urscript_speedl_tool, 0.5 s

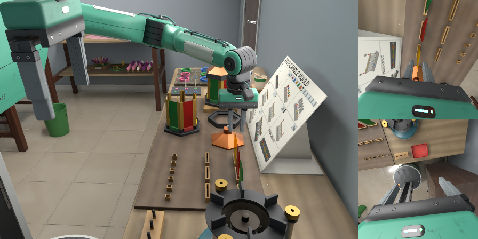R -164 141 375, 0 100 0, -7 0 -100, 110. L 161 431 782, 1 100 0, -100 1 8, 24. Base. Camera 575, -2 45 89, 100 3 0

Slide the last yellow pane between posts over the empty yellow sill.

speedl(in_tool([0.000, 0.000, 0.000, 0.00, 0.00, 0.00]), a=5) # right
rq_move(0) # right
speedl(in_tool([0.001, 0.001, 0.066, 0.00, 0.00, 0.00]), a=5) # left
rq_move(200) # left
set_base([0.000, 0.000, 0.000])
